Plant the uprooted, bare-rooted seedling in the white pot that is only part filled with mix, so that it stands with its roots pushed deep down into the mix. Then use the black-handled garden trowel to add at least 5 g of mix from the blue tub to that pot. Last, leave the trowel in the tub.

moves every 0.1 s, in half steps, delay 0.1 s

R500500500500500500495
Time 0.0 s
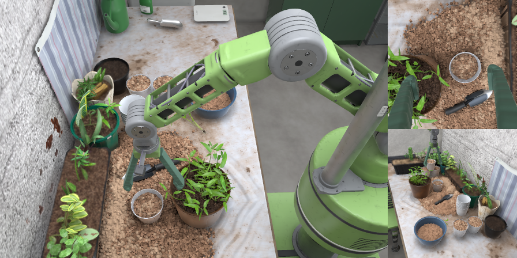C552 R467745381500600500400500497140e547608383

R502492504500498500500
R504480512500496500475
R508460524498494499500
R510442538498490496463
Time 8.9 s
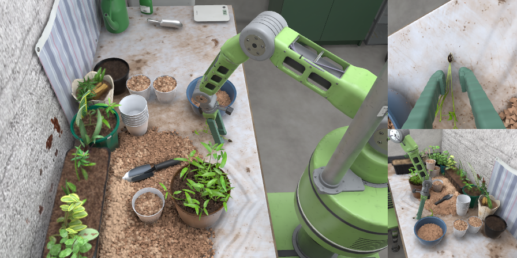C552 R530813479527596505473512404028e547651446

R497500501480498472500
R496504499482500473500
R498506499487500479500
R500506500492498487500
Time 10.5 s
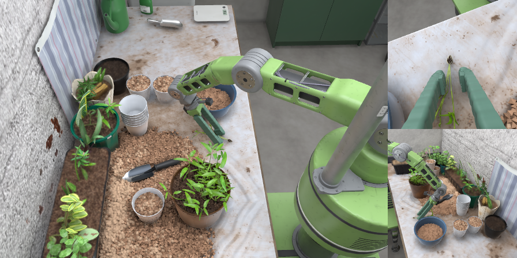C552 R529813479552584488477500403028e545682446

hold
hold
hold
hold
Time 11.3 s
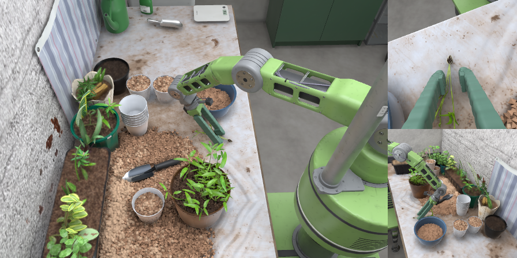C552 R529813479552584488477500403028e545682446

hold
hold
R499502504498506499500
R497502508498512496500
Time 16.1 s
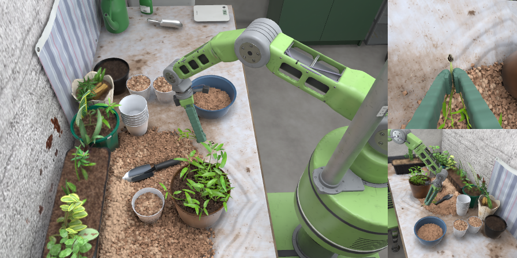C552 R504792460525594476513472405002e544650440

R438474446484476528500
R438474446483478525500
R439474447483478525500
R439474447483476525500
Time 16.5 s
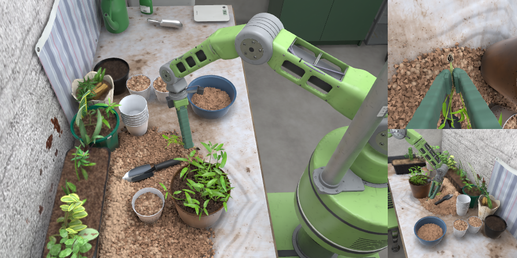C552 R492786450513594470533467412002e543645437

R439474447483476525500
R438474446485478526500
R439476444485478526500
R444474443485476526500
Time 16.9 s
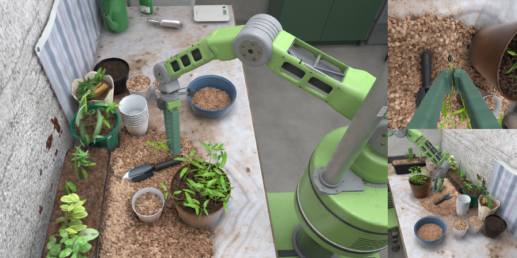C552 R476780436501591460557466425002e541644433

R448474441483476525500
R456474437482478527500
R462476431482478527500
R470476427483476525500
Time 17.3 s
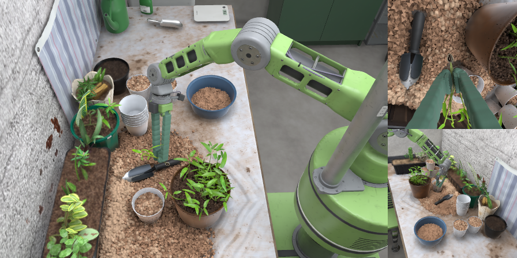C552 R466775424494586450574471439002e540645431

R476480424485476526500
R482484423485476526500
R485488425483476525500
R486498428483476525500
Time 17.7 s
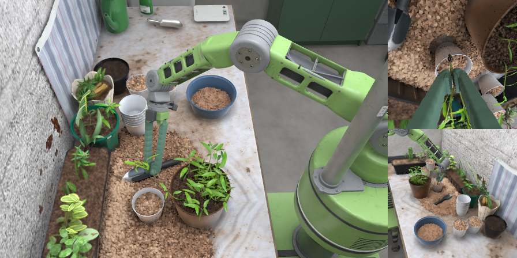C552 R460770408488579439588481457002e538644427

R486506431483478525500
R487506436485480522500
R490506447488482518500
R493504464490488515500
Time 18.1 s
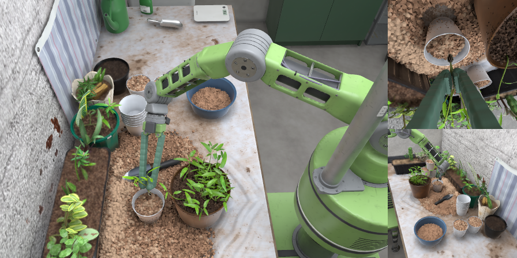C552 R457771392487569429597493475002e535650424

R497504479493494510500
R499500490
hold
hold
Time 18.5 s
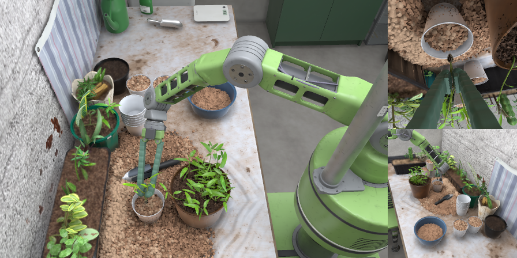C552 R456771386486564425598500482002e534653423

hold
hold
hold
hold
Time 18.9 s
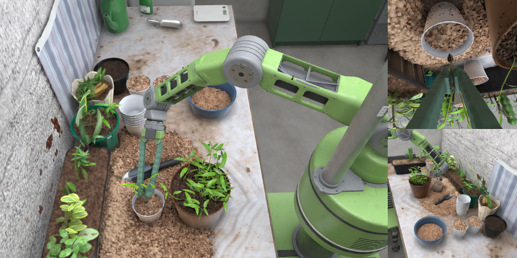C552 R456771386486564425598500482002e534653423

hold
hold
hold
hold
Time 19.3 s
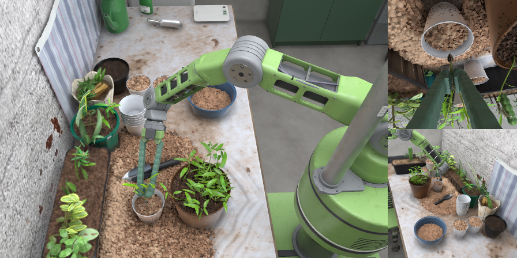C552 R456771386486564425598500482002e534653423

hold
hold
hold
hold
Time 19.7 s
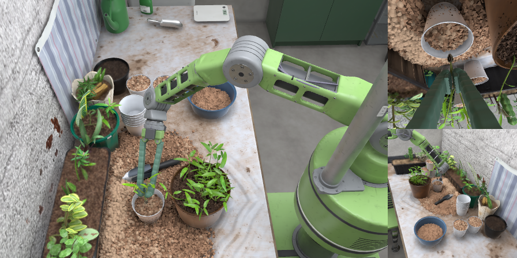C552 R456771386486564425598500482002e534653423

hold
hold
hold
hold
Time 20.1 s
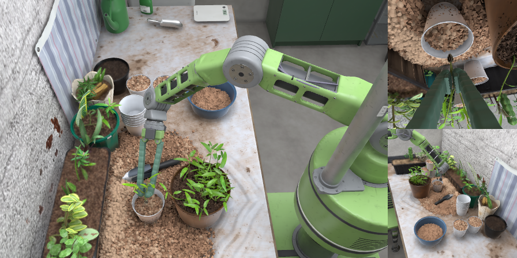C552 R456771386486564425598500482002e534653423

hold
hold
R500510500
R500520500
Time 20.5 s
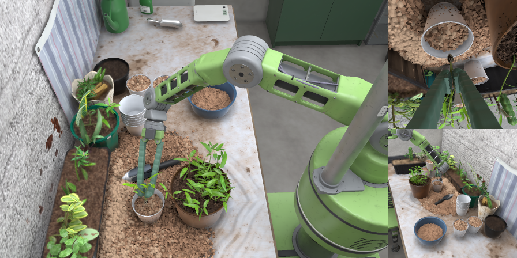C552 R456771386486564425598500482002e534653423

R500534500
R502542501
R500542500
R499536502
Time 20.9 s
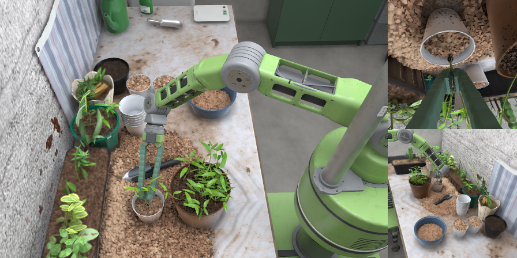C552 R457779387487564424598500482002e533661423

R500532500
R500528500
R500526500
R500526500
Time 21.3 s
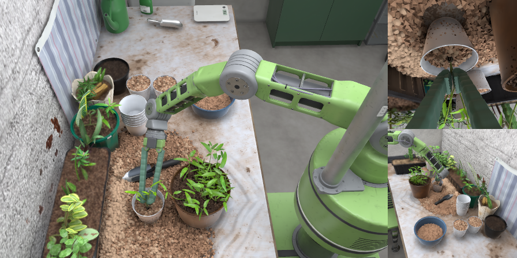C552 R456785387486564425598500482002e533666423

R500526500
R500526500
R500524500
R502526501
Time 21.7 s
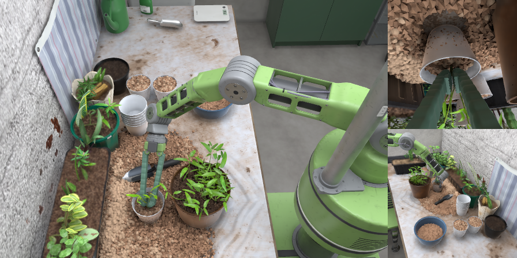C552 R456791387486564425598500482002e533671423

R500524500
R500518500
R500514500
R499508502
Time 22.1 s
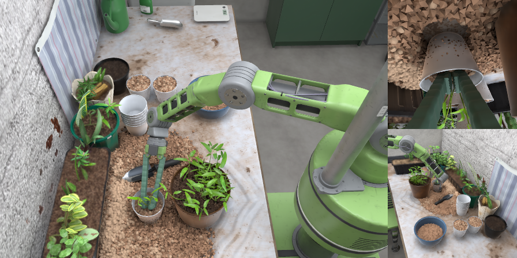C552 R457796387486564425598500482002e533676423

R500504500
hold
hold
R500502500500498500500
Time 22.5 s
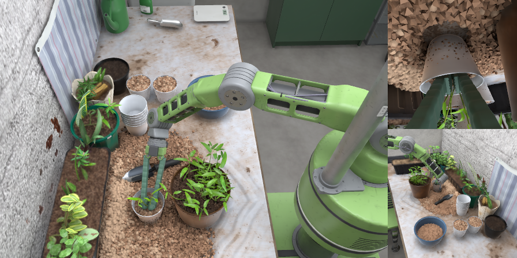C552 R457797387486564425598500482002e533677423

hold
hold
hold
hold
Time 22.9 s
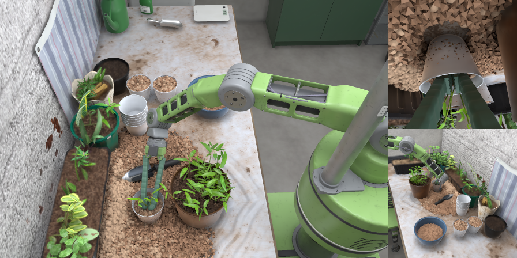C552 R457797387487564425598500483002e533677423

hold
hold
hold
hold
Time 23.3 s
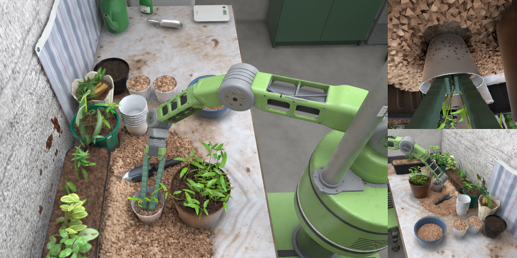C552 R457797387487564425598500482002e533677423

hold
hold
hold
hold
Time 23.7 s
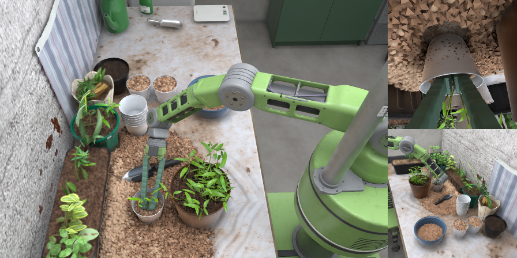C552 R457797387487564425598500482002e533677423

hold
hold
hold
R498500499500500500515
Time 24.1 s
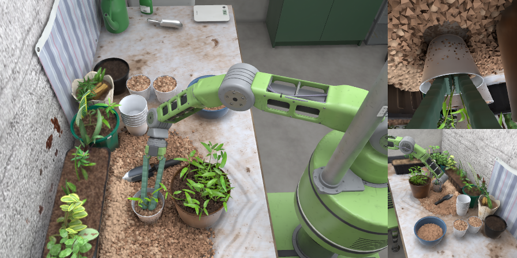C552 R457797387487564425598500482002e533677423

hold
hold
hold
hold
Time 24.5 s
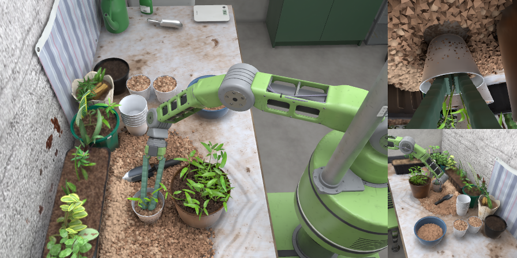C552 R456797387487564425598500482002e533677423

hold
hold
hold
hold
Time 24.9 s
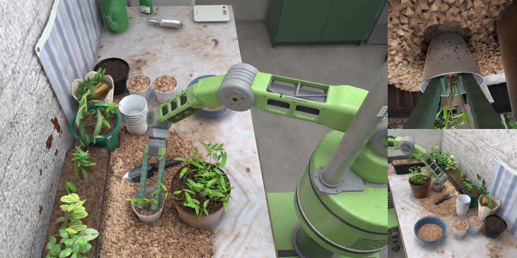C552 R456797387487564425598500482021e533677423

hold
hold
hold
R502494508
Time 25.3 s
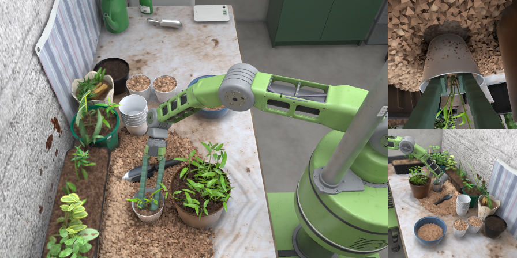C552 R456797387487564425598500482021e533677423

R503488517
R504474529500502500500
R504462544500504500510
R500450560500508500500
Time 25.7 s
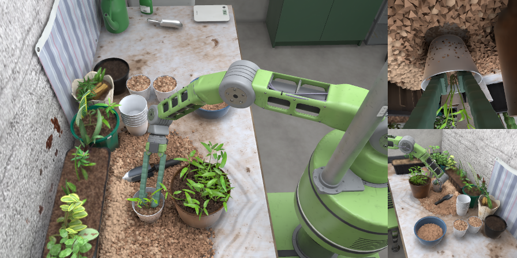C552 R457794390486564425598500482021e533675425

R499444569501514498520
R499448574501522498500
R501460570501526498518
R509484566502530497500
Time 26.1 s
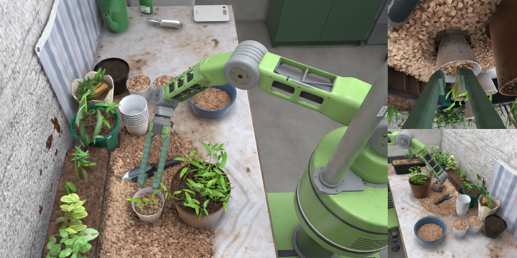C552 R457783405477565427595500470034e537662433

R514506562502534497504
R520518557501534498500
R523524556502536497503
R521524558504536498500
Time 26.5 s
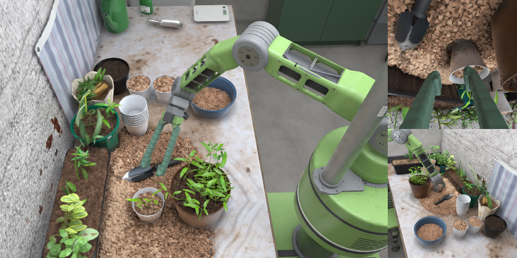C552 R460782419461566436585499447046e543653440

R523524556504536498503
R523524556502538497500
R523526556502538497503
R523526556504536498500
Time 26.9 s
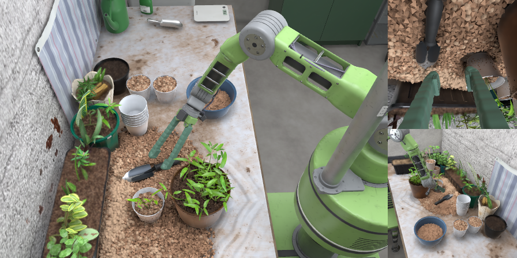C552 R465788432445567450566499425052e548648445

R521526555504536498500
R515540539504532498500
R507550519504526498500
R503536507501516498500
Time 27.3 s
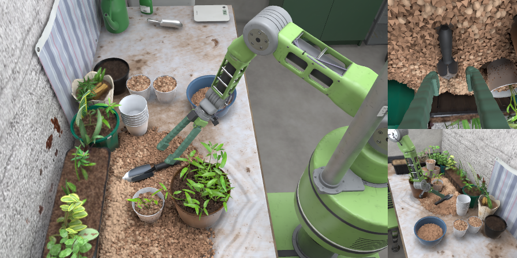C552 R469795443435569467544499410055e550648448

R501512503
hold
hold
hold
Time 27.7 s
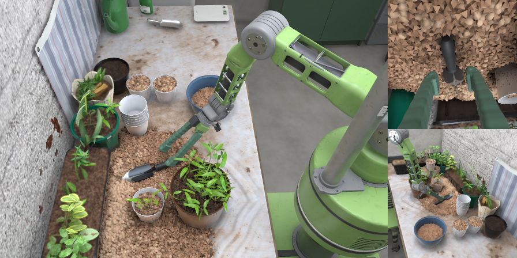C552 R470799444433569472538500408055e549651448

hold
hold
hold
hold
